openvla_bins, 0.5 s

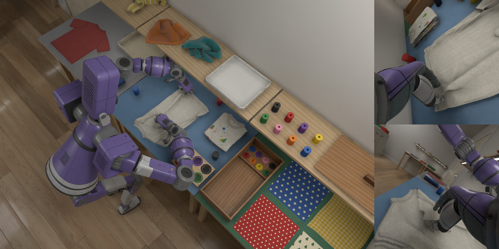R -166 -3 1799, -26 14 96, -57 -82 -3, 26, tips 15 26 124, 21 67 125, 4 67 125, -13 67 122. L -18 -215 1917, -11 15 98, -78 -62 0, 26, tips 15 -26 125, 21 -68 125, 4 -67 125, -13 -68 122. Base. Camera 2353, 1 -47 -88

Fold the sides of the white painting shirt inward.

132 116 104 117 138 127 95 128 124 128 128 132 128 128 132 128 128 133 128 122 118 104 114 136 122 96 128 132 127 128 124 128 128 124 128 128 124 128 128 128 128
